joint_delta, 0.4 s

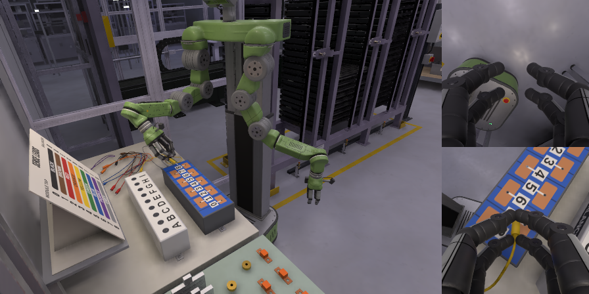R joints -5 -8 80 34 98 -144 56, 481 -11 995, -20 59 -78, 95 32 0, 0, tips 18 -5 147, 18 6 147, -18 7 147, -18 -9 147. L joints 104 -26 42 60 153 91 -103, 11 487 667, 0 0 -100, 89 46 0, 26, tips 18 21 147, 18 -21 147, -18 -21 147, -18 21 147. Torso joints 742. Base. Camera 1078 839 1586, -65 -58 -49, -64 76 -6

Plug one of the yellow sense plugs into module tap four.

R342590484465395450510500t500510495i500485493m500486494r500517492 L501500500500500500499499t500500500i500500500m500500500r500499500 B500500500
